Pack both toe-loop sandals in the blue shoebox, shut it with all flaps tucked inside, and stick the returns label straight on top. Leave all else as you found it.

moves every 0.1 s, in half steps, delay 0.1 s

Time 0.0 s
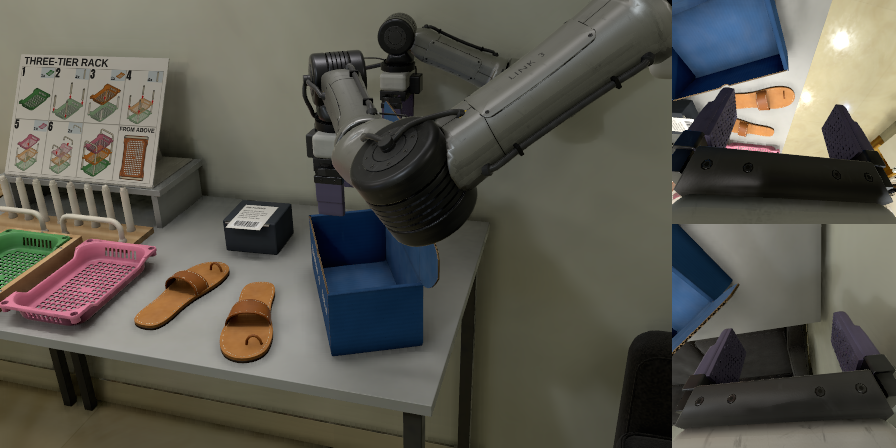C526 R529620610500600500532500595094e604600590 L499612497500600500468500405094e517574417

hold
R500496500 L500496500
R500486500e500486500 L500486500e500486500
R500472500e500470500 L500472500e500470500
R498458501e500458500 L498458501e500458500
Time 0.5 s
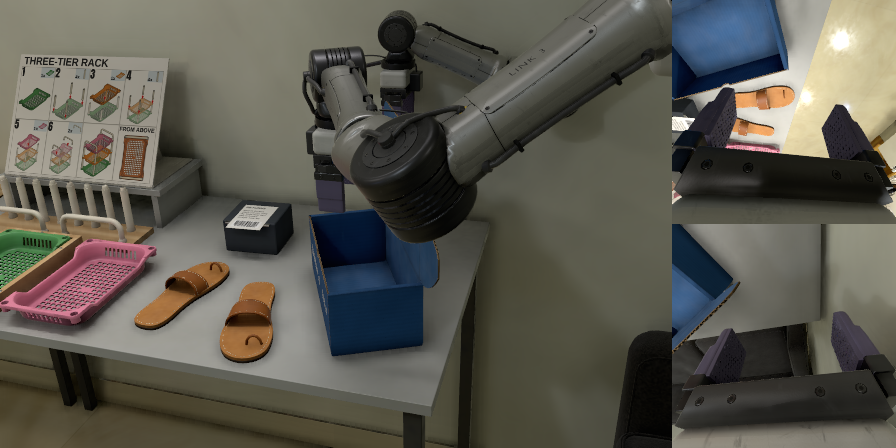C526 R529618610500600500532500595094e604599590 L499610497500600500468500405094e517573417

R500450500e498456501 L500450500e498454501
R500448500e498456501 L500448500e498454501
R500452500e498456501 L500452500e500456500
R500458500e500456500 L500456500e500458500
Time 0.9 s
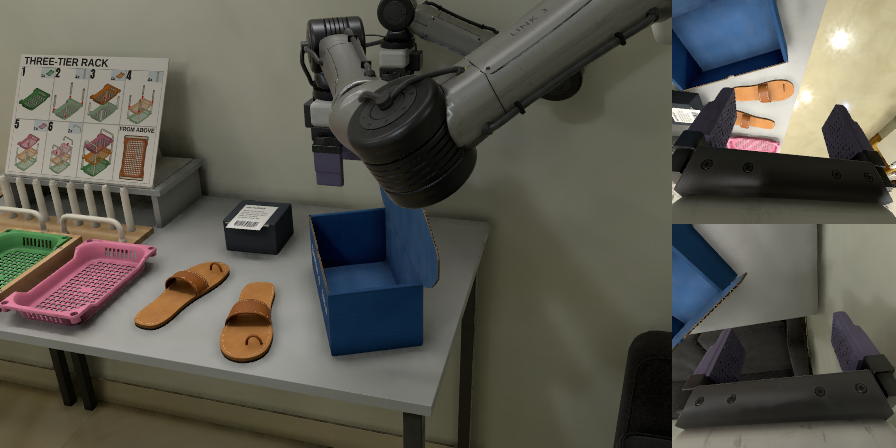C526 R529606610500600500532500595094e603587591 L499598497500600500468500405094e516561417

R500460500e500458500 L500458500e500458500
R500460500e500460500 L500460500e500458500
R500458500e500458500 L500458500e500458500
R500458500e500458500 L500458500e500458500
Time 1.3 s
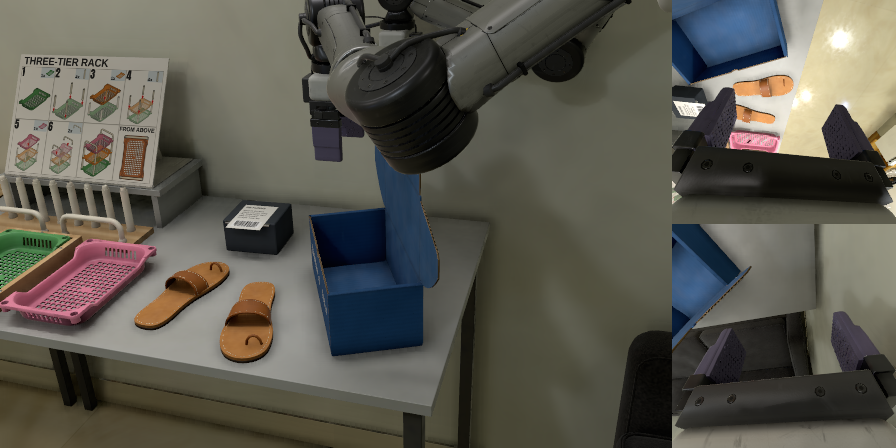C526 R529599610500600500532500595094e603581591 L499591497500600500468500405094e516554417

R500460500e502458499 L500460500e500460500
R500460500e500458500 L500460500e500458500
R500464500e502458499 L500464500e502460499
R500474500e504464499 L500474500e502464499
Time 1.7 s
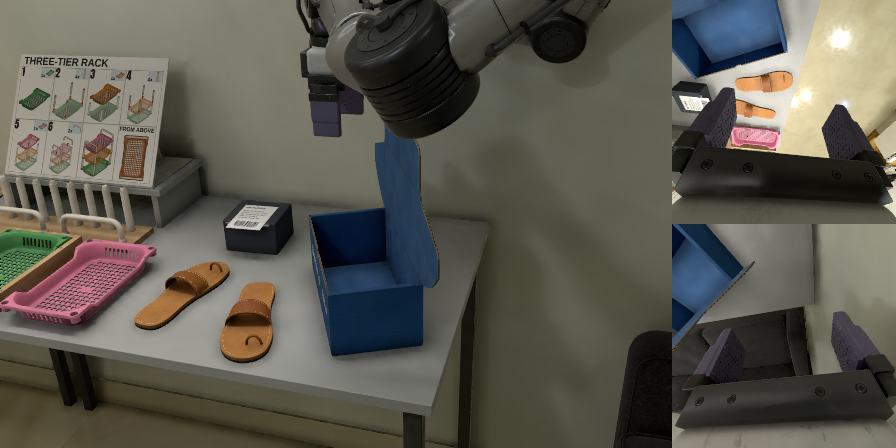C526 R529590610500600500532500595094e604572591 L499582497500600500468500405094e517545417

R502488499e504480499 L500488500e502482499
hold
hold
hold
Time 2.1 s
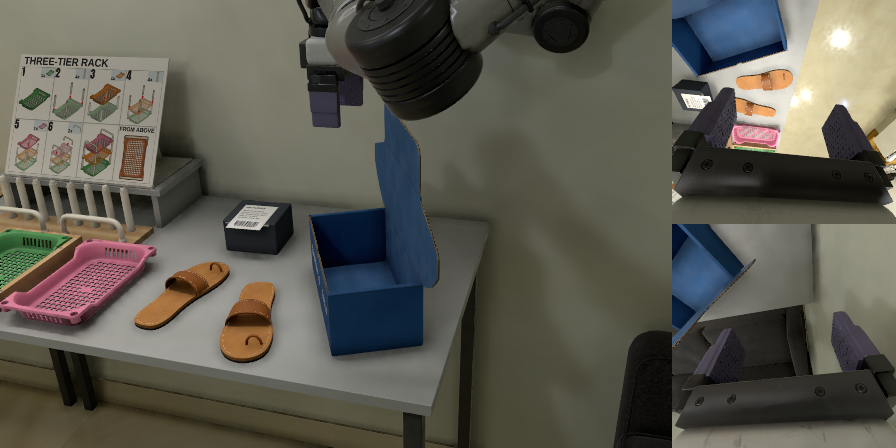C526 R529588610500600500532500595094e604567590 L499580497500600500468500405094e517541417

hold
L509512507500494500500
L519526517500488500500
L529538528500484500500
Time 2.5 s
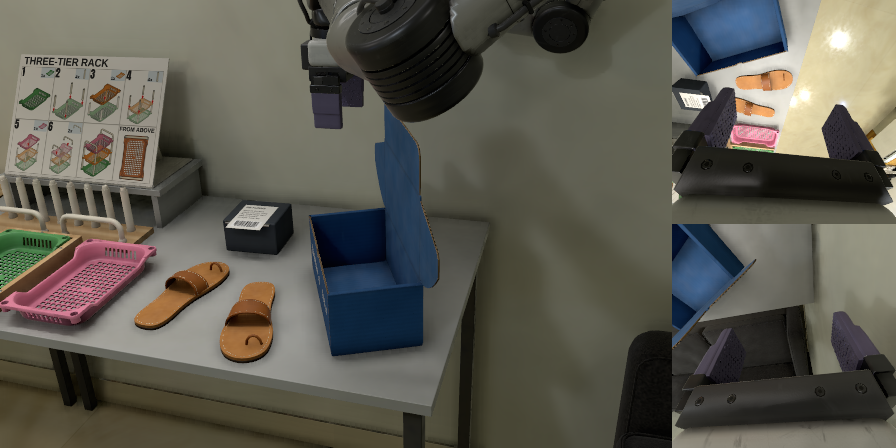C526 R529588610500600500532500595094e604567590 L500581498500600500470500404094e517541418

L530542532500482500500
L527536527500484500500
L519526519500488500500
L510514509
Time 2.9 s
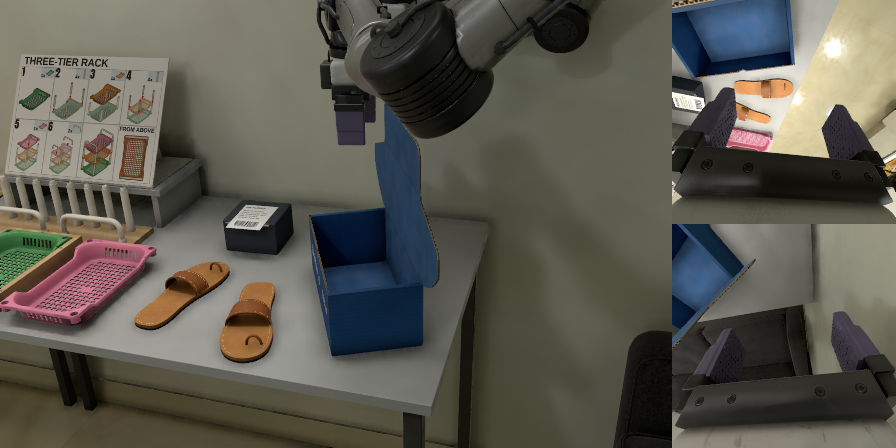C526 R529588610500600500532500595094e604567590 L505589503500600500482500402094e520547423

hold
hold
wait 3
B501500503
B502500507
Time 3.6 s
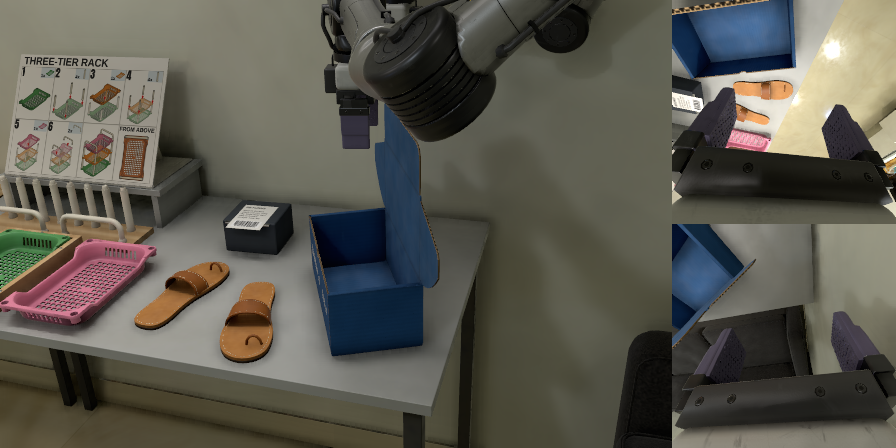C526 R529588610500600500532500595094e604567590 L506590504500600500483500401094e521548424

B503500513
B505500519
B507500524
B509500530
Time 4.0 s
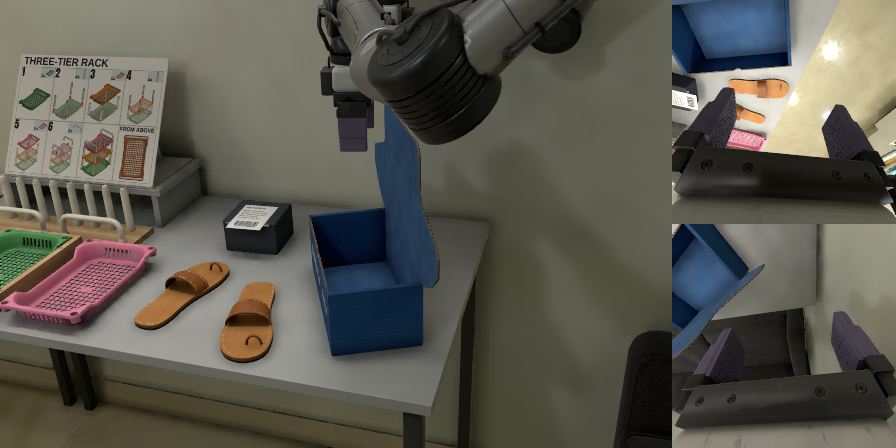C526 R524588607500600500529500596094e599567590 L505590500500600500487500401094e522548421

B510499535
B512499540
B514499544
B516498549
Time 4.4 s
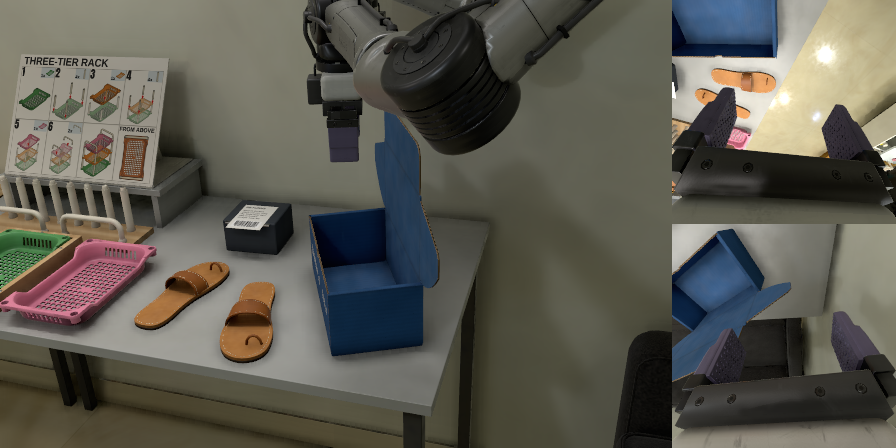C526 R508588598500600500519500598094e585567589 L500590490500600500497500400094e525548413

B519496554
B521495558
B523495562
B525493566
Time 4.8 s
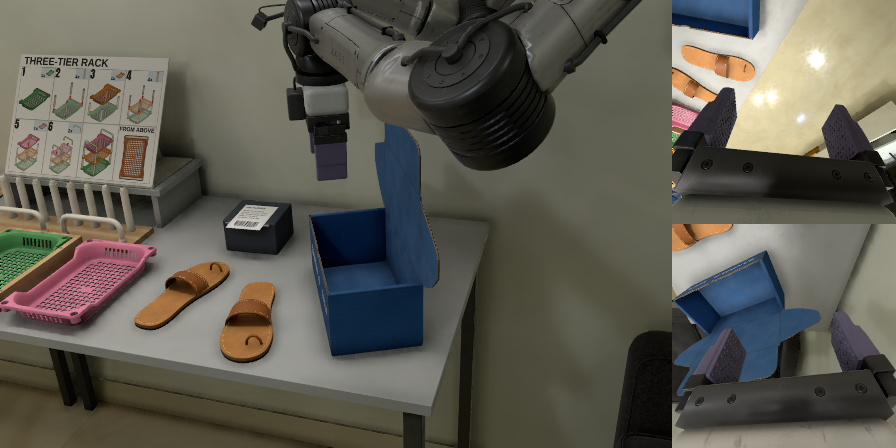C526 R484588582500600500504500600094e562567585 L493590474500600500513500401094e531548402

B526490570
B528488573
B530486576
B532483579
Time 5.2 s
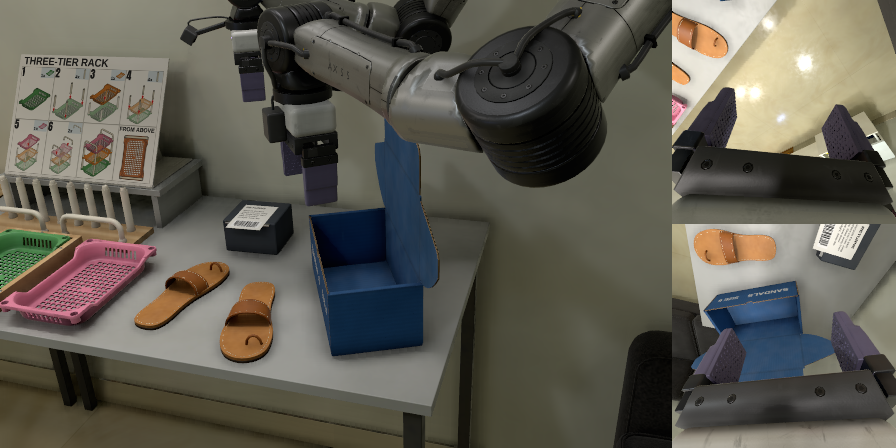C526 R457588558500600500483500599094e532567577 L488590455500600500532500405094e539548391

B532480581
B532478583
B532475584
B531471586
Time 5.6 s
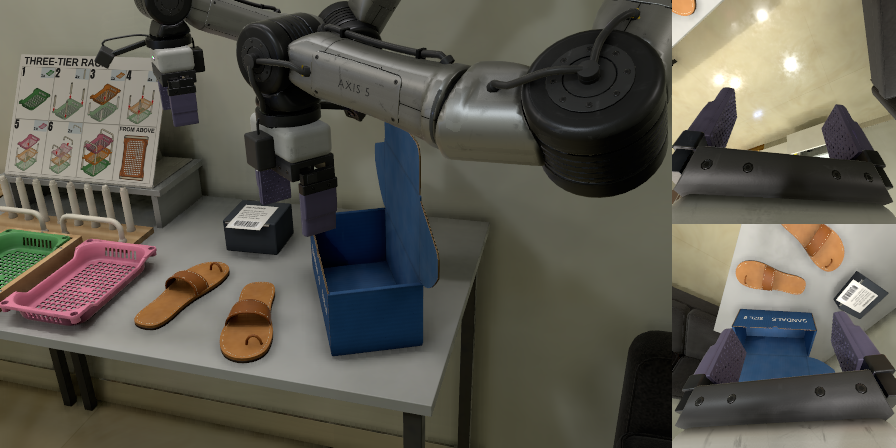C526 R431588528500600500460500592094e499567564 L485590434500600500554500416094e551548385

B530469587
B529467588
B526465588
B524463588
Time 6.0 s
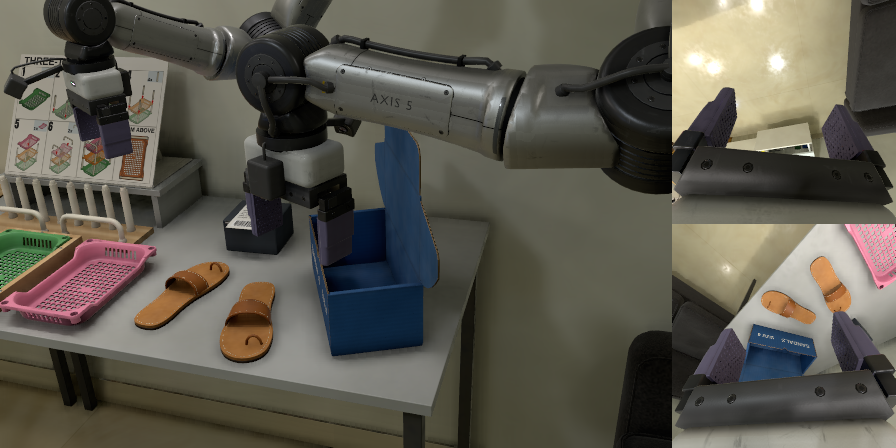C526 R410588489500600500435500576094e461567541 L489590415500600500576500435094e567548388

B521462587
B518461587
B516461586
B513462585
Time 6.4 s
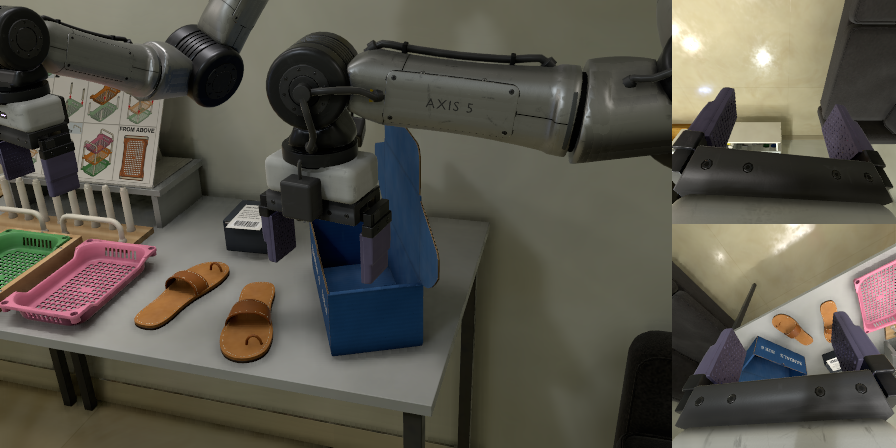C526 R402588456500600500418500557094e439567520 L497590405500600500590500457094e580548399

B509463583
B506464580
B504465578
B503468575
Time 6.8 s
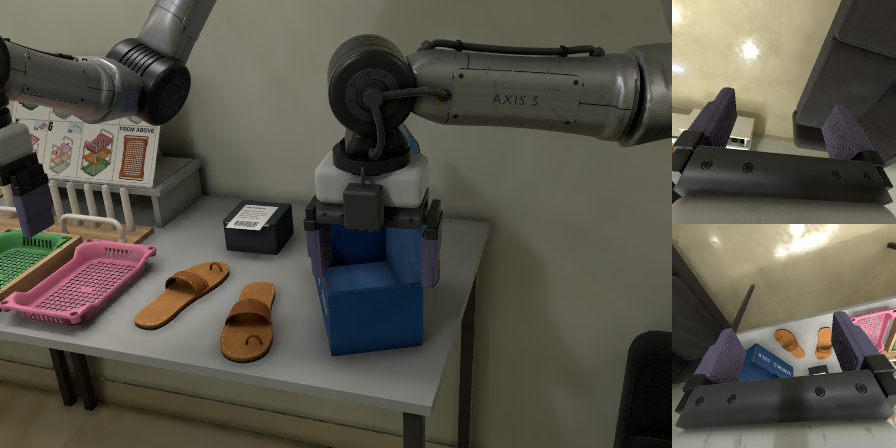C526 R404588431500600500408500538094e428567505 L508590402500600500597500477094e588548411

B501470572
B498473569
B497475566
B497478561
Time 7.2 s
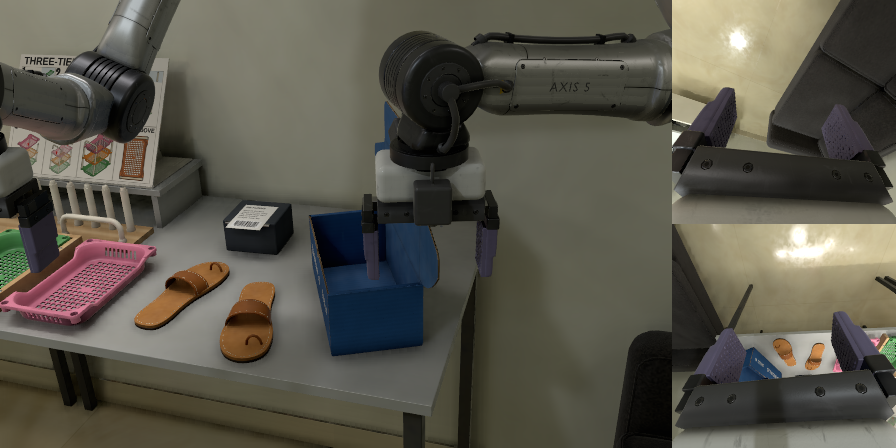C526 R414588407500600500401500515094e420567482 L522590404500600500600500501094e599548435

B496480557
B496483553
B496485548
B496487543
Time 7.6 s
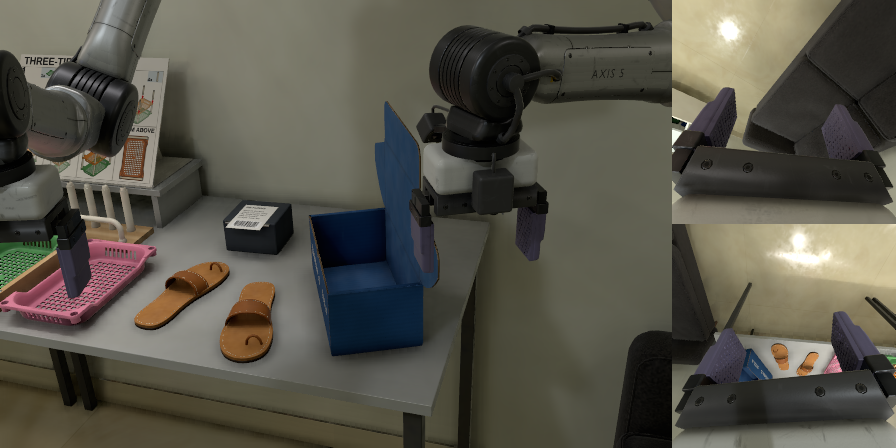C526 R425588395500600500400500500094e419567472 L532590408500600500599500516094e604548447

B496489538
B496492533
B497493528
B498494523
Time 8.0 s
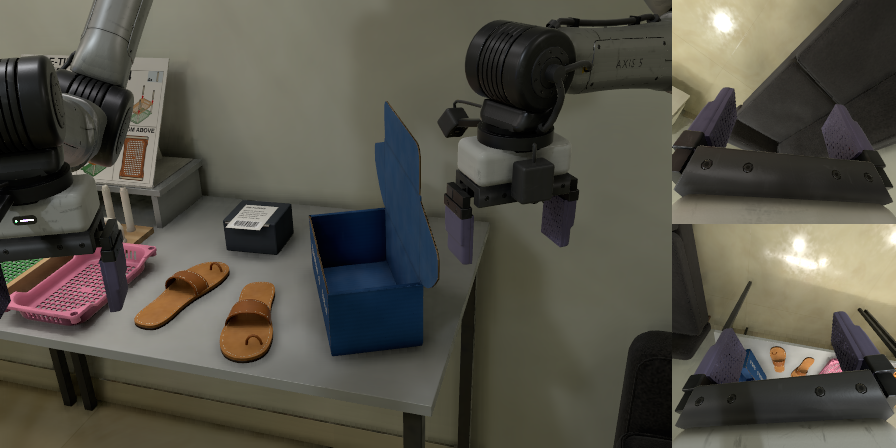C526 R436587387500600500401500489094e421567464 L541590412500600500596500527094e607548460

B498496518
B498498512
B499499506
hold
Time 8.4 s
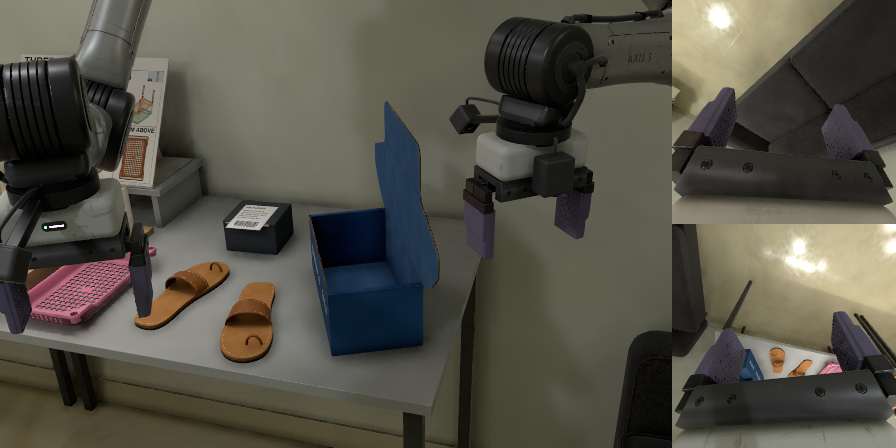C526 R442588384500600500401500483094e423567459 L545590415500600500595500532094e609548466

hold
hold
hold
hold
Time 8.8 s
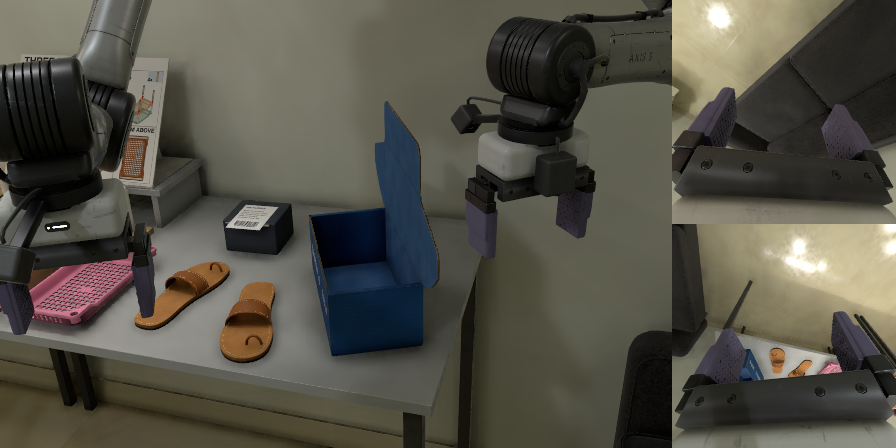C526 R442588384500600500401500483094e423567459 L546590415500600500594500533094e609548467

R502512523500486500500e481504519 L503506526
R503526550500470500500e448502540 L507514555500502500496
R504540577500456500500e415494554 L511526585
R506546587500446500500e400482559 L512528600500502500493
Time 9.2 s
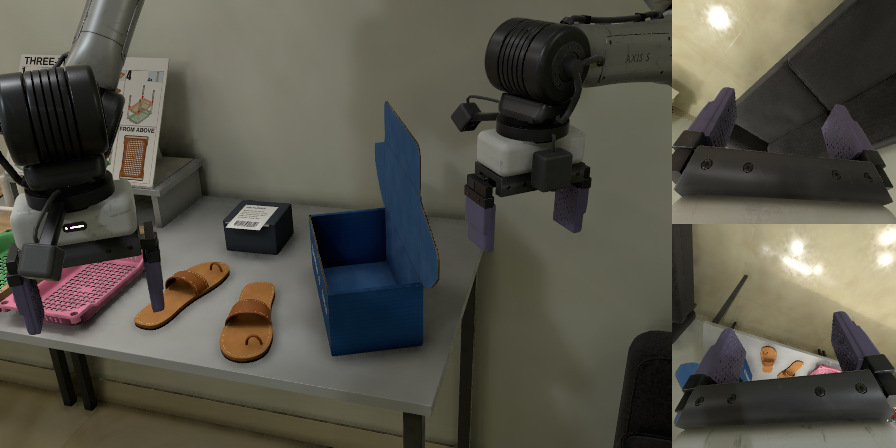C526 R443591391500600500405500469094e418567463 L547592423500600500595500532094e611550470

R507550595500442500500e415482565 L515530605
R508550599502442499500 L515530605500502500496
R510550598501442497500 L513532606502504499500
R507550597501440497500 L513532606502504499497
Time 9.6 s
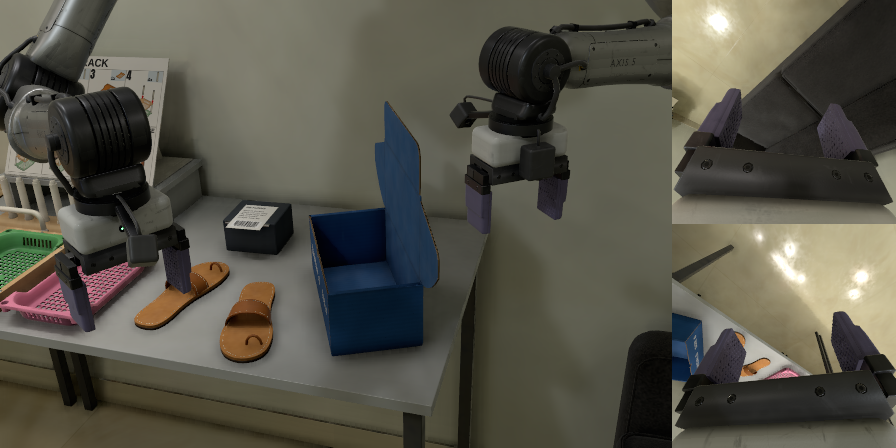C526 R445603414500600500430500429094e398564480 L550599448500600500595500530083e621554487

R507550595500442500500 L511532607500504500500
R507548595500442500500 L510532605500504500496
R507548597500442500500 L510534605500504500500e527502563
R507548597500442500500 L508534605500504500495
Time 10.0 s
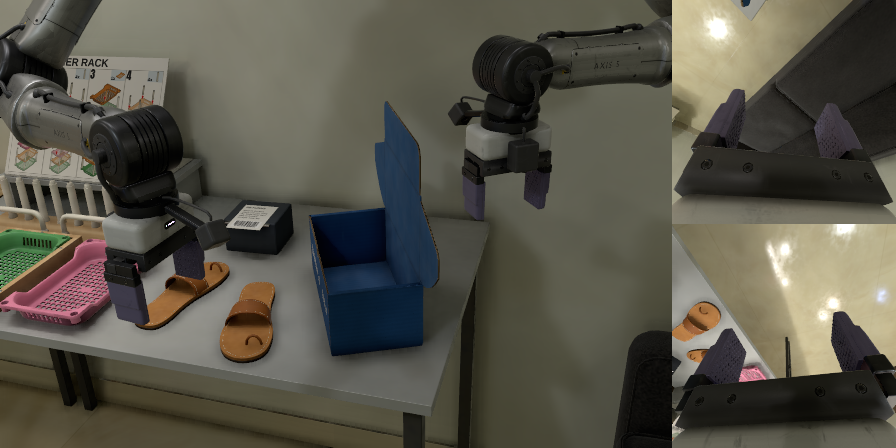C526 R446612432500600500462500408094e391561490 L552605467500600500596500528076e626556499

R509548597502444499500 L508532605501504502500
R507548595502444499500 L506530606503506501496
R507548595500444500500 L506528604502506499500
R507546597500444500500 L504528605500506500495
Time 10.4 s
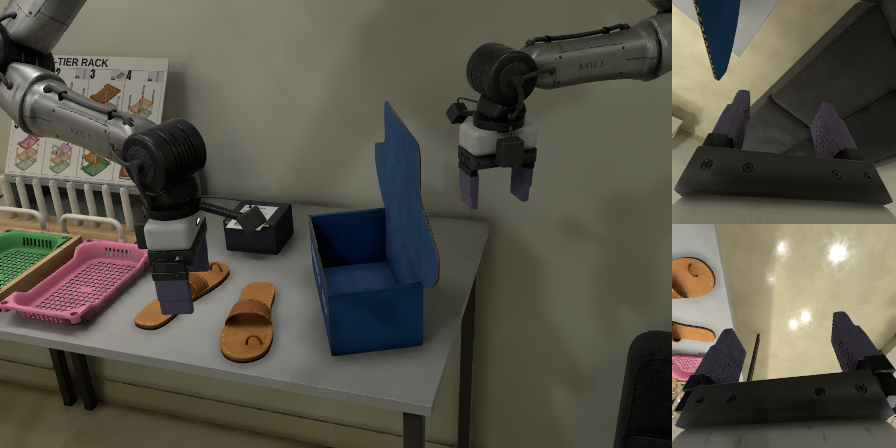C526 R447624455500600500508500400094e383556500 L553613493500600500597500524067e631556516

R509546597500444500500 L503524609500506500500e511494560
R509546597500446500500 L503520609500506500495e510492556
R507546597500446500500 L503514607500504500500e508492557
R507546597500448500500 L501510610500504500495e506492559
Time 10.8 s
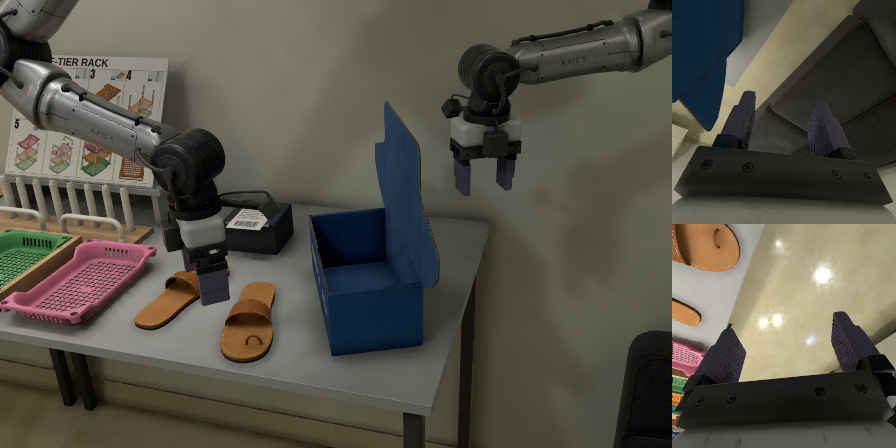C526 R449632473500600500543500410094e381554504 L554617513500600500598500520057e632555526

R507546597500448500500 L501504610500504500500e505490560
R509546597500448500500 L501500610500504500495e502488559
R509546597502448499500 L499496611500504500500e499488558
R509546595502448499500 L497494610500504500495e496490554
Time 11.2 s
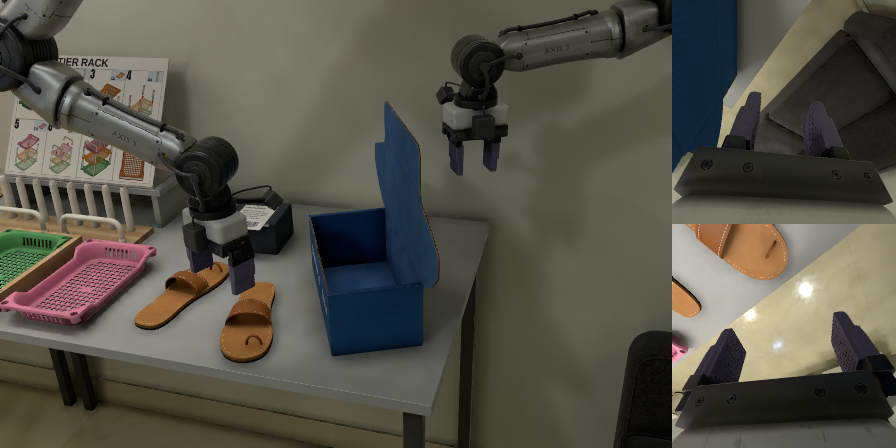C526 R451642494500600500574500433094e382555510 L554618536500600500599500517047e633553539

R509546595500448500500 L492490609500504500500e492492554
R507546597500448500500 L489488610502504499496e487496553
R509546597500448500500 L482488610e481500554
R507544591500450500500 L474488605500502500500e473506554
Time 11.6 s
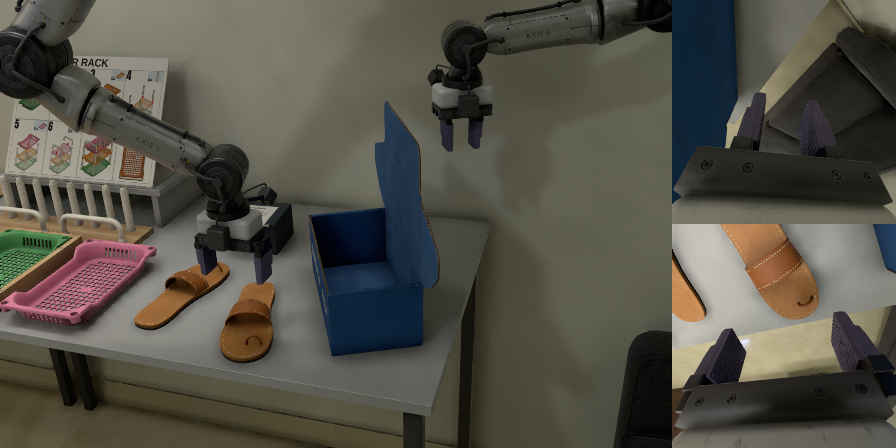C526 R452652514500600500594500466094e385558515 L552616560500600500599500514038e632551550

R506536575500458500500 L463488603e462512554
R503524554500470500500 L452492598500502500500e449520554
R501512525500484500500 L435498585e436528553
R501504508 L422504573e423534551
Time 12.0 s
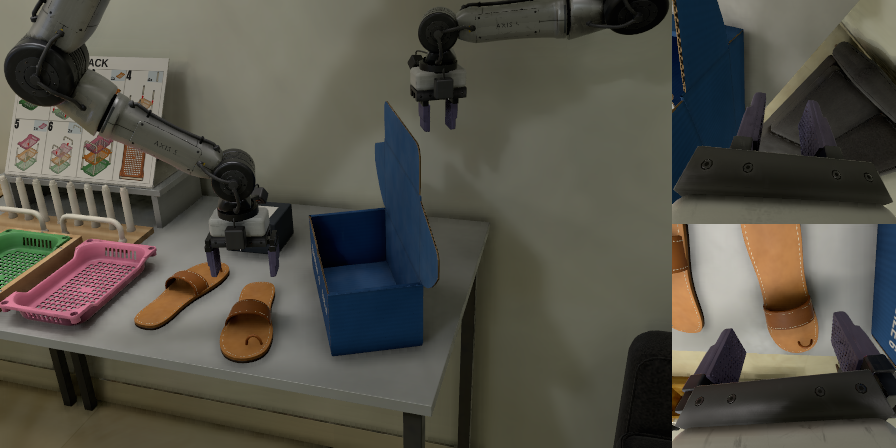C526 R454659529500600500600500494094e390561519 L543614581500600499599500513038e624554562

L410508558e414538544
L407514542e410536534
L420516525e423528523
L443512512e445520513
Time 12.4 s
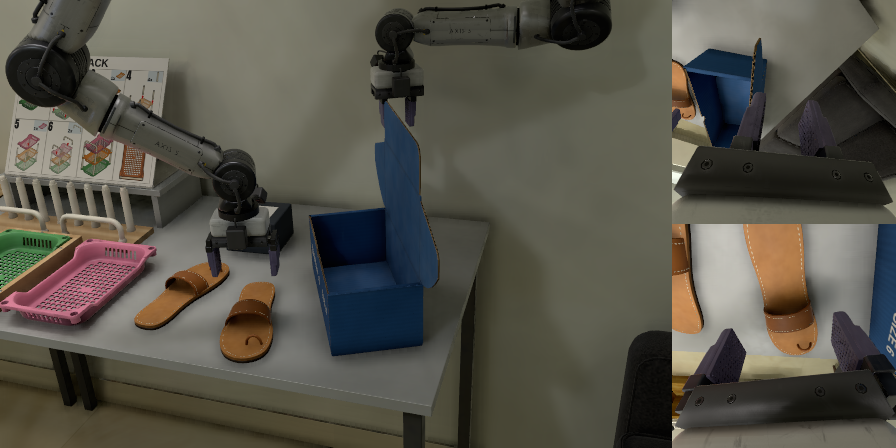C526 R453659529500600500600500494094e391562520 L523616593500600499599500513038e601563572

L472506504e472510506
Le492504503
L500500500
hold
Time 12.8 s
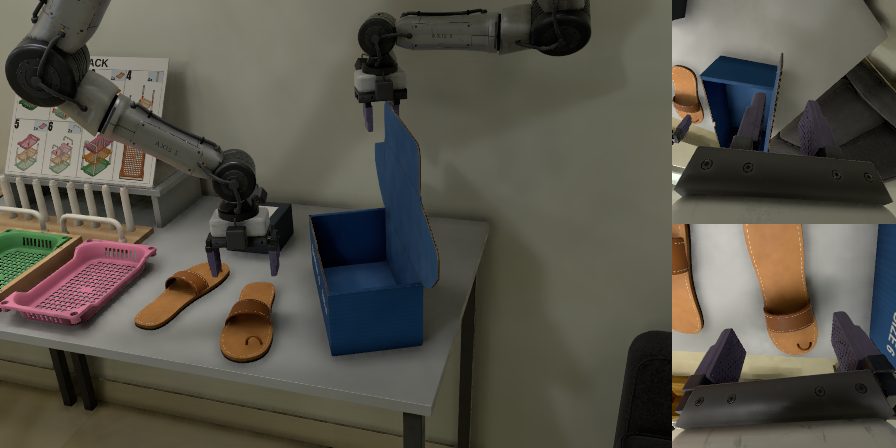C526 R454659529500600500600500494094e391562520 L519617593500600500599500513038e598564573

R501504502
R503522508
R505544515
R507562519
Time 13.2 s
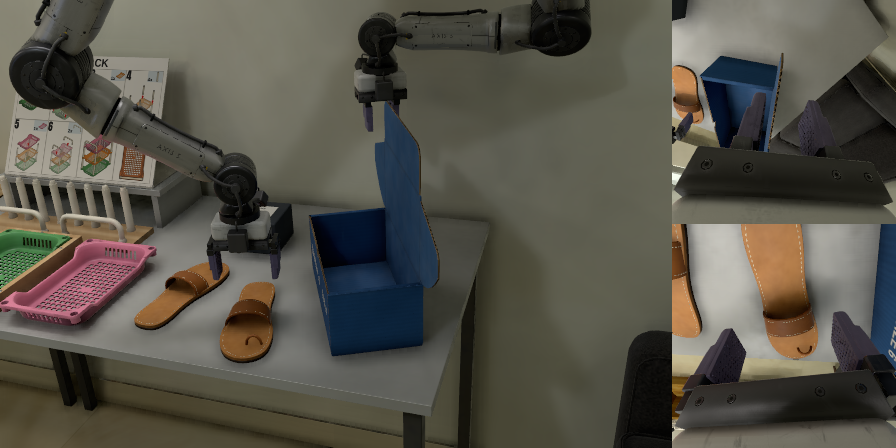C526 R454663530500600500600500494094e392563520 L519617593500600500599500513038e598564573

R507568519500498500500
R505564515
R503558509
R501548504
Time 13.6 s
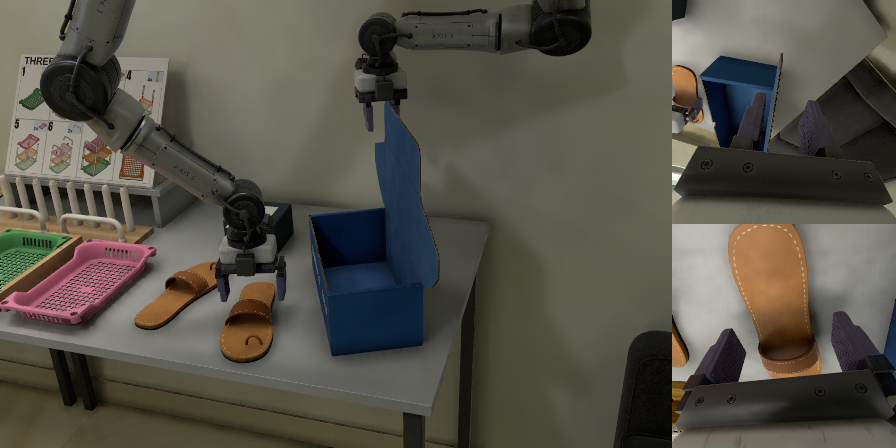C526 R455678534500600500600500495094e403570523 L519617593500600500599500513038e598564573

R500538500
R498520501
hold
hold
